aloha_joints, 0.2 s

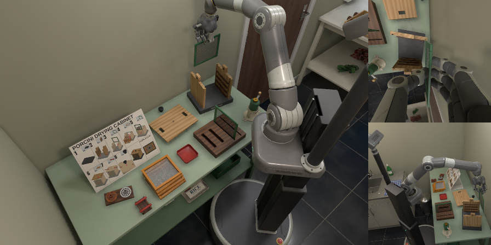R joints 69 38 18 70 -33 73 -21, 437 -600 444, 11 -17 -98, 63 -75 20, 0, tips 0 -11 175, 30 10 178, 0 11 177, -30 11 177. Torso joints 981. Base. Camera 371 781 1357, 9 -63 -77, -99 -13 -1
[1.200, 0.665, 0.313, 1.218, -0.571, 1.278, -0.368, 0.00, 0.000, -0.011, 0.175, 0.030, 0.010, 0.178, 0.000, 0.011, 0.177, -0.030, 0.011, 0.177, 0.981, 0.000, 0.000, 0.000]

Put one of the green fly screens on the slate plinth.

[1.159, 0.761, 0.273, 1.095, -0.593, 1.387, -0.326, 0.00, 0.000, 0.022, 0.155, 0.030, -0.009, 0.169, 0.000, -0.006, 0.169, -0.030, -0.007, 0.169, 0.981, 0.000, 0.000, 0.000]
